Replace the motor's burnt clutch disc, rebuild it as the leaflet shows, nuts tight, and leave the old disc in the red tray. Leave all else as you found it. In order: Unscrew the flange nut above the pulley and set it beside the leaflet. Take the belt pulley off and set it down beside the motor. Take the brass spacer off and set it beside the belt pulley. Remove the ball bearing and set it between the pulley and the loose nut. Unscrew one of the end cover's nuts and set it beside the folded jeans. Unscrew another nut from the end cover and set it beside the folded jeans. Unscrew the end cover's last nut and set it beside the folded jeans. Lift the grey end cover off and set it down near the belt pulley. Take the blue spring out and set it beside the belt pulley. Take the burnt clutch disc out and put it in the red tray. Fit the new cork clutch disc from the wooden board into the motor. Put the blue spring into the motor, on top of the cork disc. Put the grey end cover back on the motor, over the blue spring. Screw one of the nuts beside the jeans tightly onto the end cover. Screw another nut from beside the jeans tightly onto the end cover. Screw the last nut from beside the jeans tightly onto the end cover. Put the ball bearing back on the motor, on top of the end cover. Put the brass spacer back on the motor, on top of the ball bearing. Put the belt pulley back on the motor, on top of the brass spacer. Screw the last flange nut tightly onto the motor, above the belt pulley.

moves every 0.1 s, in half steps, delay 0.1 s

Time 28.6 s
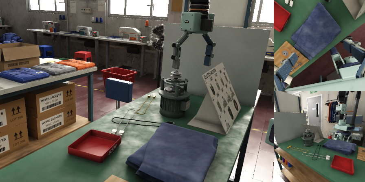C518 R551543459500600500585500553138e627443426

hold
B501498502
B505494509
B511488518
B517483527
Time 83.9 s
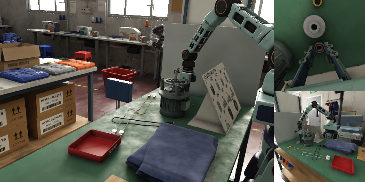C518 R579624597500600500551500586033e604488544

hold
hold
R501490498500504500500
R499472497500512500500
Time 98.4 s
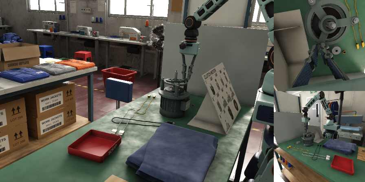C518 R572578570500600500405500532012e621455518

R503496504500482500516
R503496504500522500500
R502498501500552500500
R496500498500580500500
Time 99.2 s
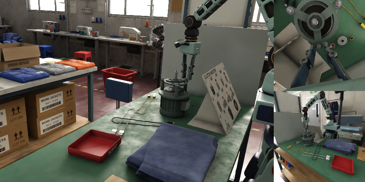C518 R572577570500600500447500585028e618455516

R498500499500612500500
R500500500500610500500
R500500500500610500500e474502481
R501502498500612500500
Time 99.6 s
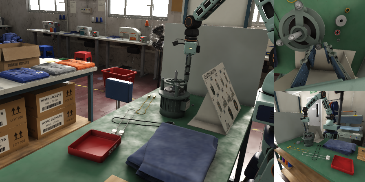C518 R572577570500600500527500596028e614455513

R499502497500612500500
R500500500500612500500
R500500500500610500500
R500500500500610500500
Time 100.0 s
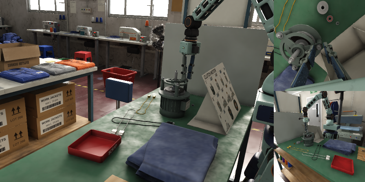C518 R572577570500600500590500544028e609455509

R500500500500612500500
R500500500500610500500
R500502500500610500500
R500502500500612500500
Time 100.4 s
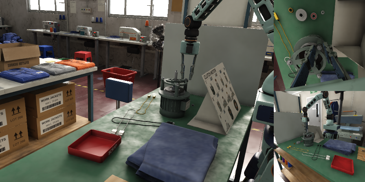C518 R572577570500600500593500464028e604456506

R500500500500612500500
R500500500500610500500
R500502500500610500500
R500502500500610500500
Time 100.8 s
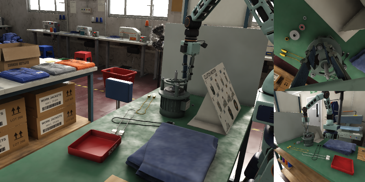C518 R572578570500600500536500407028e599458502

R501502498498610499500
R501500498498612499500e465518476
R500500500501604498472
R498500499501564498500
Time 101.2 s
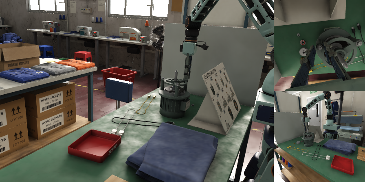C518 R572578570500600500455500411028e592461498

R500500500500524500500
hold
hold
hold
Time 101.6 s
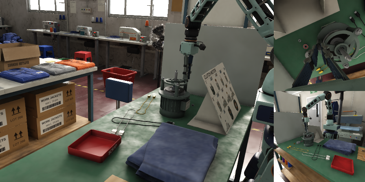C518 R572578570500600500438500421013e589463496

hold
hold
R502500501500456500500
R502500501500410500500
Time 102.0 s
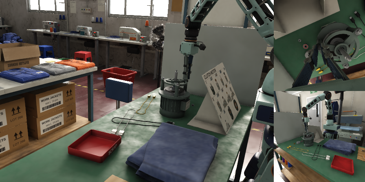C518 R572578570500600500441500419012e589463496

R502500501500392500500
R502500501500392500500
R502500501500394500500
R502500501500394500500
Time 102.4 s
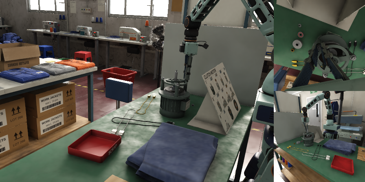C518 R572578570500600500516500401012e595460500

R502500501499392502500
R502500501499392502500
R501498503500392500500
R501498503500394500500
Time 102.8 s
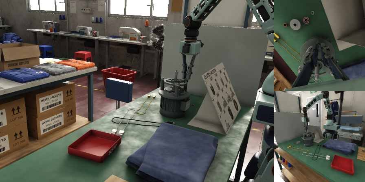C518 R572578570500600500583500444012e601457504

R501498503500394500500
R501498503500392500500
R501498503500394500500
R501498503500394500500
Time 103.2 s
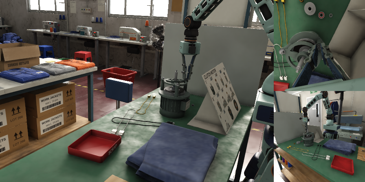C518 R572578570500600500598500520012e606456507

R501498503500392500500
R501498503500394500500
R501498503500392500500
R501498503500392500500
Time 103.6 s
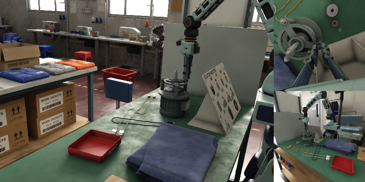C518 R572578570500600500553500585012e611455511

R501498503500394500500
R503498504500392500500
R503498504500392500500
R503498504500392500500
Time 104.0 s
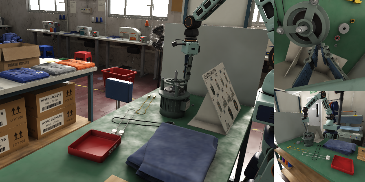C518 R572578570500600500475500597012e615455514

R503498504500394500500
R503498504500394500500
R503498504500394500500
R503498504501402498500
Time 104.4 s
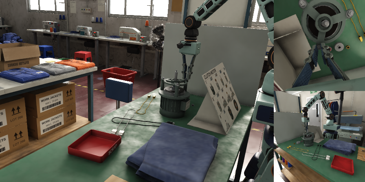C518 R572578570500600500413500549012e619455517

R503496504501438498500
R503496504500482500516
R503496504500522500500
R501496503500552500500
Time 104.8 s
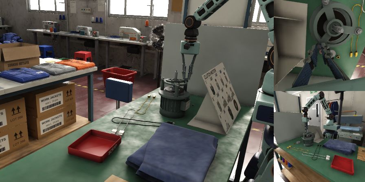C518 R572577570500600500401500517017e622455519

R498500499500580500500
R498500499500602500500
R500500500500610500500
R498500499500612500500
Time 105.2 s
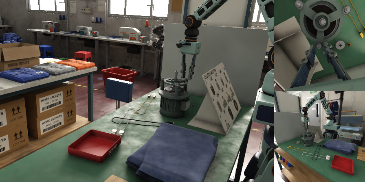C518 R572577570500600500431500572028e619455517

R499502497500610500500
R501502498500610500500
R500500500500612500500
R500500500500612500500
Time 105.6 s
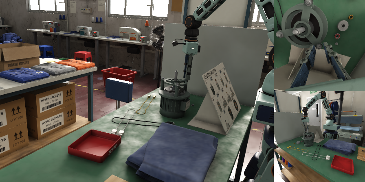C518 R572577570500600500506500600028e615455514

R500500500500612500500
R500502500500610500500
R500502500500610500500
R500500500500612500500
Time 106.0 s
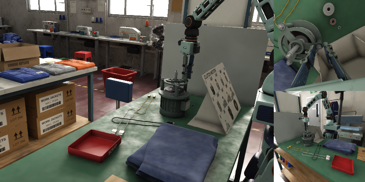C518 R572577570500600500579500562028e611455510

R500500500500610500500e472506480
R500500500500612500500
R498502499500610500500
R500502500500610500500
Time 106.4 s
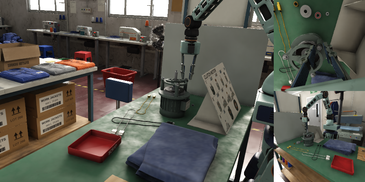C518 R572577570500600500599500483028e605456506

R500500500500610500500
R500500500500610500500
R501502498500612500500
R500502500500610500500
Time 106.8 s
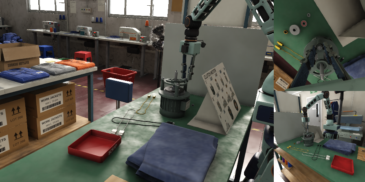C518 R572577570500600500554500416028e600457503

R500500500500610500500
R500500500498610499500
R500502500498612499500
R500502500501604498472
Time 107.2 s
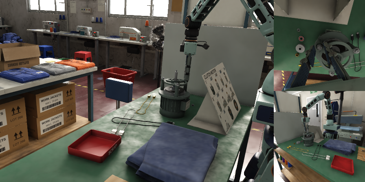C518 R572577570500600500474500403028e594460499

R500500500501564498500
R500500500500526500500
hold
hold
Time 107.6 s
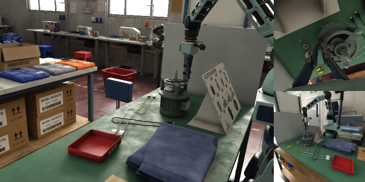C518 R572578570500600500438500421013e590462496

hold
hold
R502500501500454500500
R502500501500410500500
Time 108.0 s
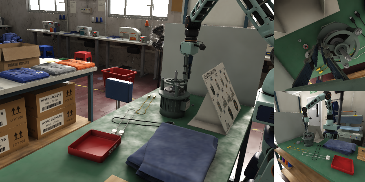C518 R572578570500600500441500419012e590462496

R502500501500394500500
R502500501500394500500
R502500501500392500500
R502500501499392502500
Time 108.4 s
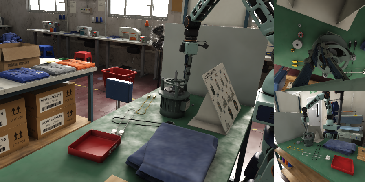C518 R572578570501600500516500401012e596459500

R502500501499392502500
R501500503500394500500
R501498503500392500500
R501498503500394500500
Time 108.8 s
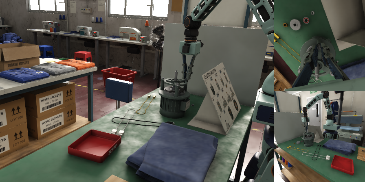C518 R572578570500600500583500444012e602457504

R501498503500392500500
R501498503500394500500
R501498503500392500500
R501498503500392500500
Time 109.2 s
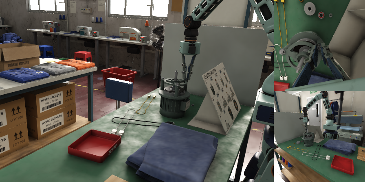C518 R572578570500600500598500520012e606456508

R501498503500392500500
R501498503500394500500
R501498503500394500500
R503498504500394500500
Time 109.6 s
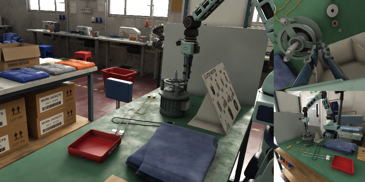C518 R572578570500600500553500585012e611455511

R503498504500392500500
R503498504500392500500
R503498504500394500500
R503498504500394500500
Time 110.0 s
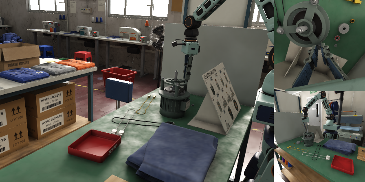C518 R572578570500600500475500597012e615455514

R503498504500394500500
R503498504500392500500
R503498504501392498500
R503498504501398498500
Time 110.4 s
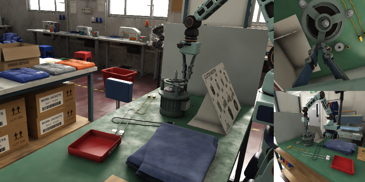C518 R572577570500600500413500550012e620455517

R503496504500420500500
R503494504500450500500
R501494503500476500500
hold
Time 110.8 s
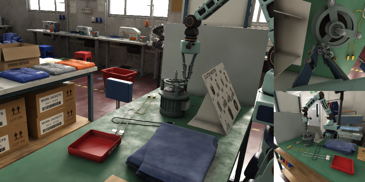C518 R572577570500600500400500500012e623455520

hold
hold
R501490503
R501476503
R502444501501506498500
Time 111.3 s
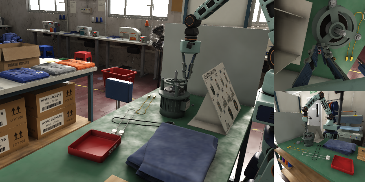C518 R572576570500600500400500499012e623455520

R498418495500510500500
R480418473500512500500
R463440449498512499500
R443472428498512499500
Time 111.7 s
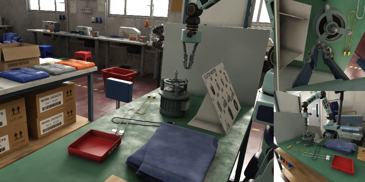C518 R570561568499600501400499505012e626451512

R434496415500512500500
R435514413500512500500
R434526415498512499500
R434542420497512501500
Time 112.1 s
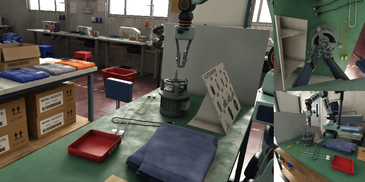C518 R557558551500600501401500514012e622449506

R439554424499512502500
R443558426499510502500
R443558424499510502500
R443558426499512502500
